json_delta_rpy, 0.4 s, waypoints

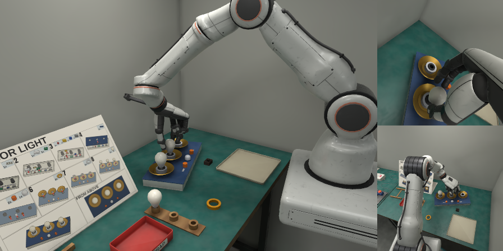R 657 -133 105, 0 1 -100, -17 -99 -1, 53, tips 21 29 176, 34 103 178, 9 103 178, -14 57 94, -30 56 84. Base. Camera 151 775 594, 39 -84 -37, -91 -41 -1

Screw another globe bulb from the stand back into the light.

{"arm": {"position": {"x": -0.3, "y": 2.3, "z": 0.9}, "rotation": {"roll": -0.5, "pitch": -0.4, "yaw": 46.5}, "grip": 0.35, "thumb": {"thumb_x": 0.0, "thumb_y": 4.0, "thumb_z": 0.0}, "index": {"index_x": -1.0, "index_y": -5.0, "index_z": 0.0}, "middle": {"middle_x": 0.0, "middle_y": -4.0, "middle_z": 0.0}, "ring": {"ring_x": 0.0, "ring_y": 0.1, "ring_z": 0.1}, "little": {"little_x": 0.3, "little_y": -0.2, "little_z": -0.2}}, "base": {"forward": 0.0, "left": 0.1, "turn_left": 0.0}}
